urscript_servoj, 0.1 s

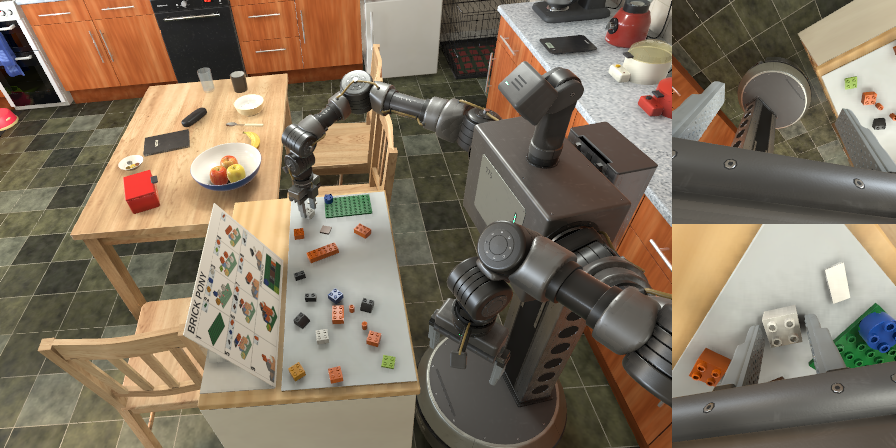R joints 100 47 -118 82 -70 10 -9, 558 -438 35, 0 0 -100, -72 -69 0, 41. L joints 153 51 -121 135 -80 41 -153, 350 339 302, 0 0 -100, 64 -77 0, 110. Torso joints 724. Base. Camera 600 730 1078, -8 -72 -69, -98 19 -8
servoj([1.7428, 0.8176, -2.0653, 1.4318, -1.2210, 0.1692, -0.1507]) # right
rq_move(159) # right
servoj([2.6683, 0.8987, -2.1086, 2.3602, -1.3883, 0.7099, -2.6765]) # left
rq_move(0) # left
set_torso([0.724])
set_base([0.000, 0.000, 0.0000])

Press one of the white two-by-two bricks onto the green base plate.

servoj([1.7318, 0.8175, -2.0651, 1.4291, -1.2111, 0.1629, -0.1524]) # right
set_base([0.000, 0.000, -0.0002])
